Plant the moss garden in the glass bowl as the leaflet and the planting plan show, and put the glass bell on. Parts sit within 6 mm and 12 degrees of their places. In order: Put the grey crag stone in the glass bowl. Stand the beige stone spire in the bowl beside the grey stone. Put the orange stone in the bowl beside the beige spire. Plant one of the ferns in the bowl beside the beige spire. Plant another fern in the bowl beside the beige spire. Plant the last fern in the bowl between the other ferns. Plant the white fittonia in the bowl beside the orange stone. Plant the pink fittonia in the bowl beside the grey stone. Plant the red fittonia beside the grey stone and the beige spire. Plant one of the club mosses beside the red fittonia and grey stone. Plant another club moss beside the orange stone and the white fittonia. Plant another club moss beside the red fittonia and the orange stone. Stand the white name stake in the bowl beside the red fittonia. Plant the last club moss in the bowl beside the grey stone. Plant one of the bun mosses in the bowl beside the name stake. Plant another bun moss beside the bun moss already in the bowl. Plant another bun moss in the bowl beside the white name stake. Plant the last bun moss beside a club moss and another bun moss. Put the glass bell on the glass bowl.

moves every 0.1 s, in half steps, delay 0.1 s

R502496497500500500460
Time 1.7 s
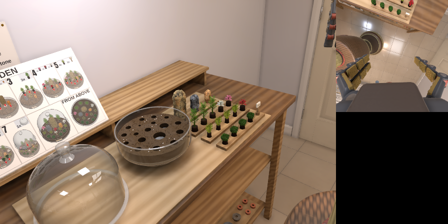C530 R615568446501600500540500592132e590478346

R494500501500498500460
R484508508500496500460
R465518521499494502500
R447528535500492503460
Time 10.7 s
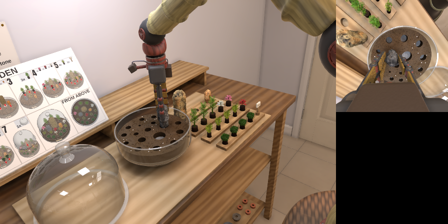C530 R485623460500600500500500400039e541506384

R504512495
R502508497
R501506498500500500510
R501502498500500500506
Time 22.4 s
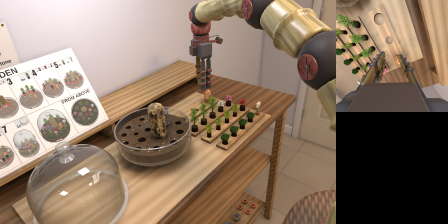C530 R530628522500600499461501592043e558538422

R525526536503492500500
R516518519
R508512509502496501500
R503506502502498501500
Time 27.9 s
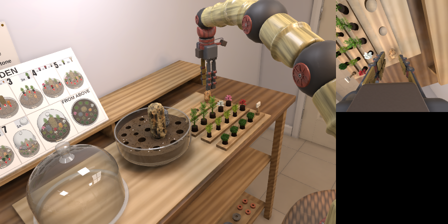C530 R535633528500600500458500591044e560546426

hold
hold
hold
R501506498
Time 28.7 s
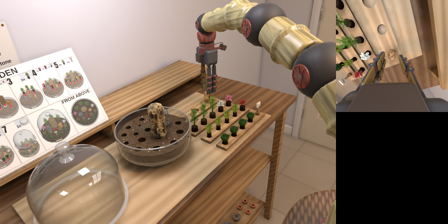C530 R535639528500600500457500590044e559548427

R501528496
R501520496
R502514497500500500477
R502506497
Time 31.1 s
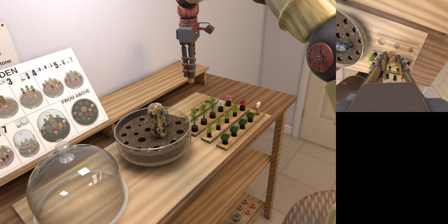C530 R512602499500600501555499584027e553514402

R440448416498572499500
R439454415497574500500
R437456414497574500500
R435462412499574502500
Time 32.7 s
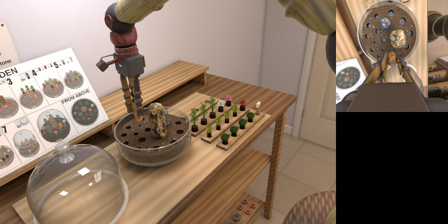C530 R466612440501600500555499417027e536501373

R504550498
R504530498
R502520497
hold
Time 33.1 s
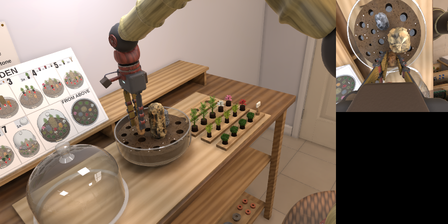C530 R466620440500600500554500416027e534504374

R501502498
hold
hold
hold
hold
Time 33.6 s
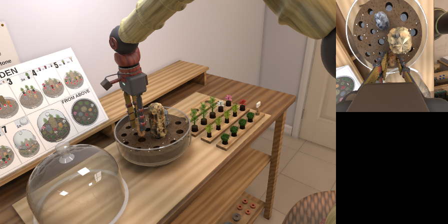C530 R466621440500600500554500416027e534504374

hold
R501496498
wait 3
R501508496
R499520494
R499528494
R500526497
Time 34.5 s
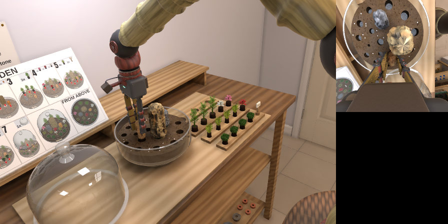C530 R466625440500600500554500416027e533506375

R501520498500502503500
R501514498
R502510497502500501500
R501508498501500498510
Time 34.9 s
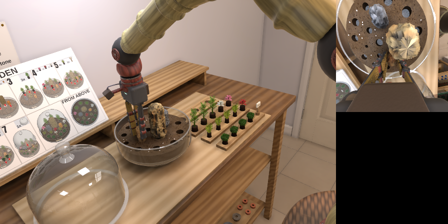C530 R466629440499600500554500416027e532507376

R500504497500500500506
hold
hold
hold
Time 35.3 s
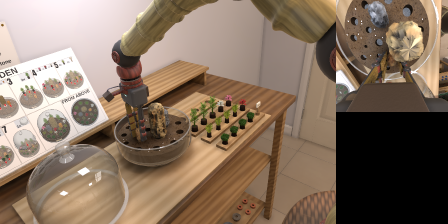C530 R465631440499600500554500416034e532508377

hold
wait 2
R502484497
R502466497
R502436497
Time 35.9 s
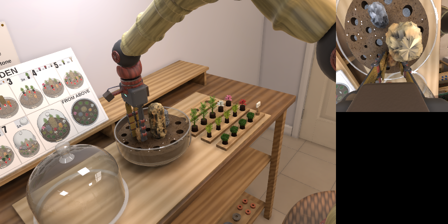C530 R465629440500600500554500416033e532507376

R501414498
R504394501
R509388502500498497500
R522392511
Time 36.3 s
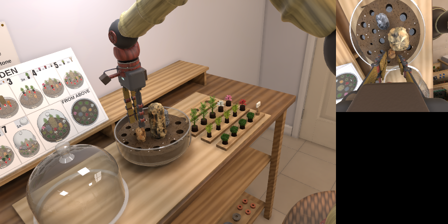C530 R466611440499600500554501416033e537500371

R536410522500496500518
R554438535
R570466544498496499500
R582498553498494499500
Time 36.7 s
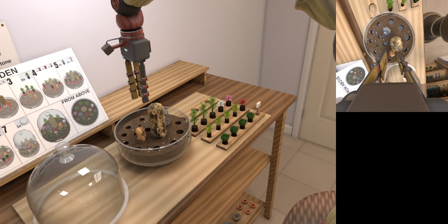C530 R475595446499600501556501417036e544496371

R589520561500494500500
R590540559501494498500
R587550557501494498500
R584562552501494498500
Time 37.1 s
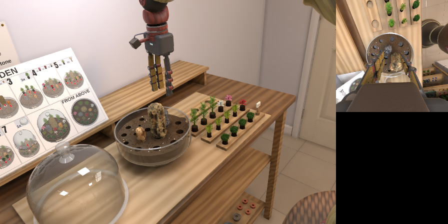C530 R493600459500600500560500420051e550497378

R578566550
R568564543501496498500
R557560534501496498500
R541546525503496500500
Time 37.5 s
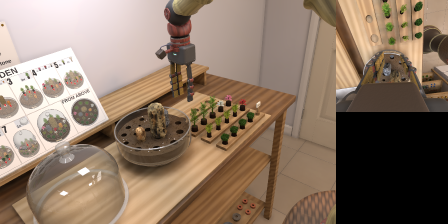C530 R509615469500600499562499422051e554502386

R528534516
R518524506
R510516503
R504506501
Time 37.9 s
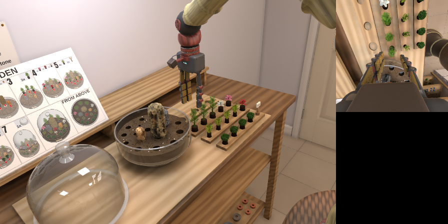C530 R514622473500600500563500423051e554504389

R503500500500498500500
R502496497
hold
hold
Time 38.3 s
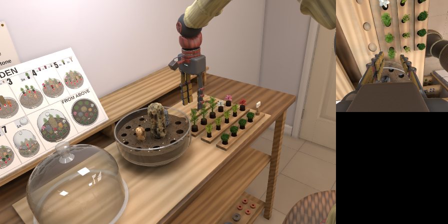C530 R514623473500600500564500423051e555504389

hold
R498508499
R498524499
R500542497
R500552497
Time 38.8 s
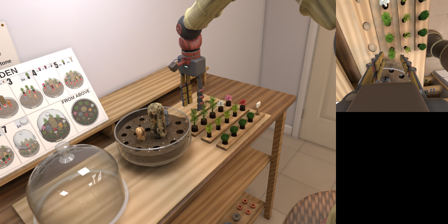C530 R514627473500600500564500423051e553507391

R501550496
R502538497
R502526497
R502518497502500501479
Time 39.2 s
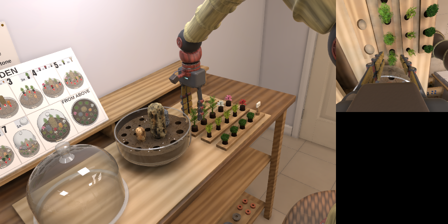C530 R514637473500600500564500423052e552510394

R500508497
hold
hold
R502496497
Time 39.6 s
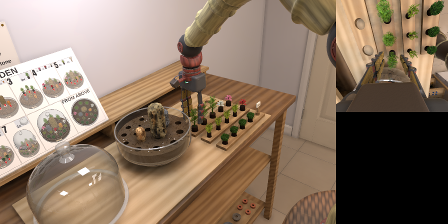C530 R514639473500600500564500423051e552511394

hold
hold
hold
R501494498
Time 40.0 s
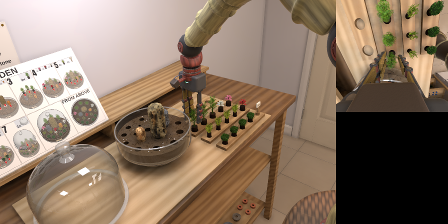C530 R514639473500600500564500423038e552511394

R501482498500500500492
R501464496500498500500
R499436494500486500500
R499414492500470500500
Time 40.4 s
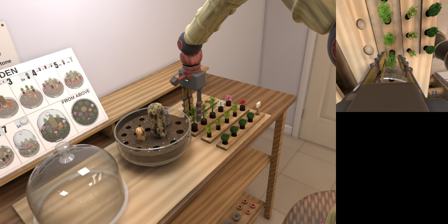C530 R514635473500600500565500424038e553508392

R493400485500446500500
R491402476500424500500
R486414472500410500500
R484428468498402499500
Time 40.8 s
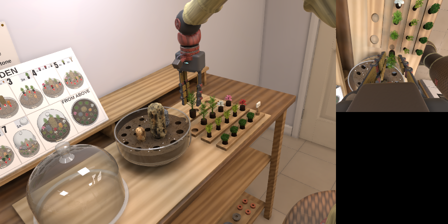C530 R512615470499600501591501460038e556500383

R482444467498400499500
R482454467500400500500
R482462467500398500500
R482466467500398500500
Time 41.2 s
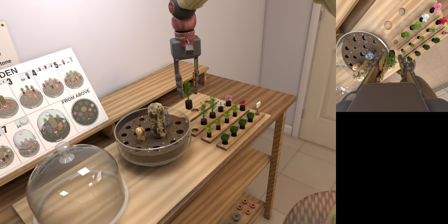C530 R508605464500600500595500531038e556495377

R483476465500398500500
R482484464500398500500
R482490464500398500500
R483496465500398500500
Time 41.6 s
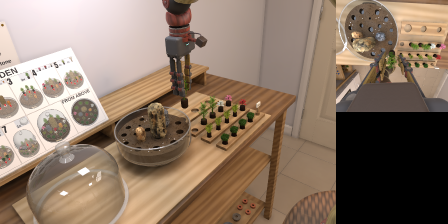C530 R504601457500600501548499588038e556493372

R483506465499398502500
R484516468499400502500
R486528472500406500500
R488538476500418500500
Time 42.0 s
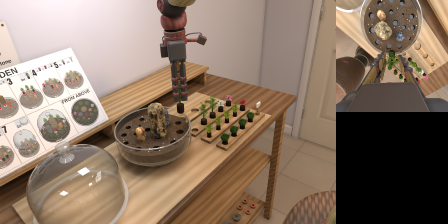C530 R500603451500600500476500597038e554493370

R491540481500440500500
R496534489500460503500
R500528493502476501500
R502520494500486500500
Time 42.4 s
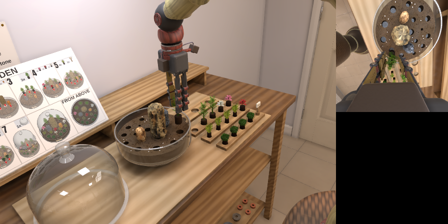C530 R498612448500600500440500580038e553494371

R501508496500494500500
hold
hold
R502496497
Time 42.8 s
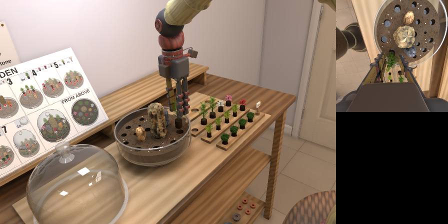C530 R498614448500600500437500577038e552495372

R502498497500498500500
R504510498
R504520498
R504526498
R501524498
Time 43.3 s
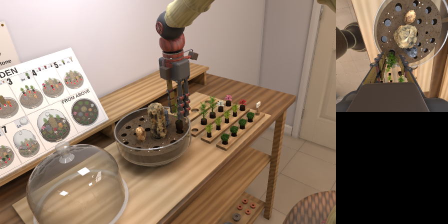C530 R499618448500600500436500577038e551496373

R502520497
R502516497
R502512497
R501508498502500501510
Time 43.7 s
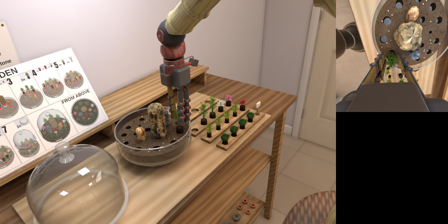C530 R499622448500600500436500577038e551498374

R500504497502500501506
hold
hold
hold
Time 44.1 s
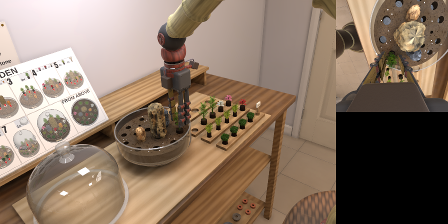C530 R499624448499600500436500577039e550498375

hold
hold
hold
R502484497
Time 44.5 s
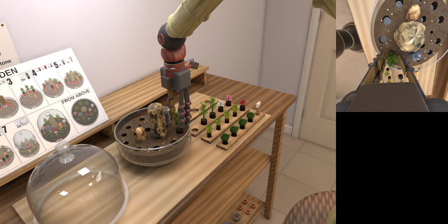C530 R499624448499600500436500577044e550498374

R502468497
R502448497
R501436498
R505438504500496500500
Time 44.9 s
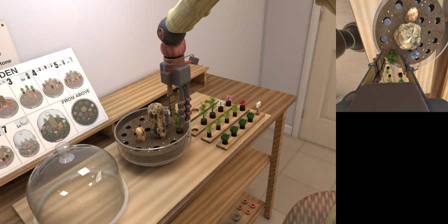C530 R499617448499600500436499577044e553495371

R512452514498492499500
R527472535498484499500
R541488555500476500508
R553504574500472500500
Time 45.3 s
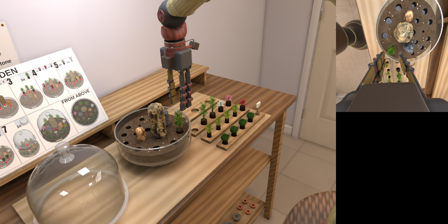C530 R502608451500600500431500573044e554494372

R560514584500470500500
R561528585501470498500
R559534581503472500500
R552534568503474500500
